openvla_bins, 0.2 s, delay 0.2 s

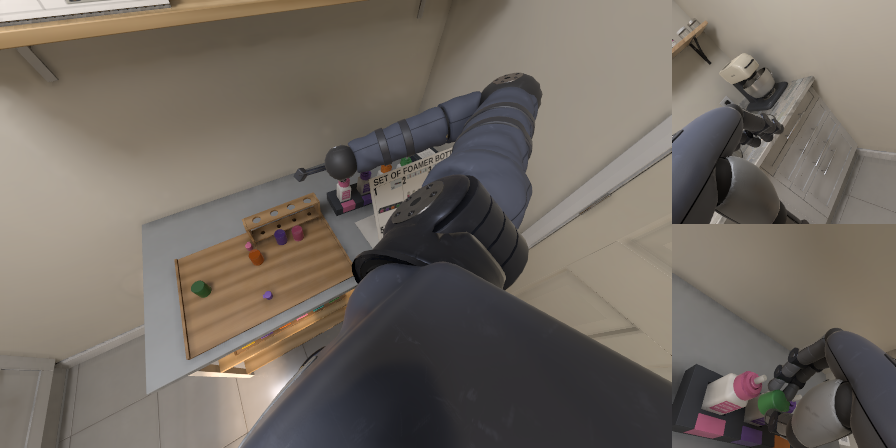R 19 -155 704, 21 35 91, -18 -91 38, 13, tips 14 30 124, 24 59 125, 6 59 125, -10 43 56, -22 42 51. L -553 336 152, -33 46 83, 90 41 13, 96, tips 15 12 123, 21 -106 124, 4 -106 125, -13 -107 122, -28 -104 102. Base. Head -54 55. Camera 708, 0 -57 -82

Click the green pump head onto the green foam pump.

159 110 141 129 154 163 1 128 128 128 128 128 128 128 128 128 128 128 128 128 128 128 128 128 128 128 128 128 255 128 128 128 128 128 128 128 128 128 128 128 128 128 128 128 128 128 128 128 128
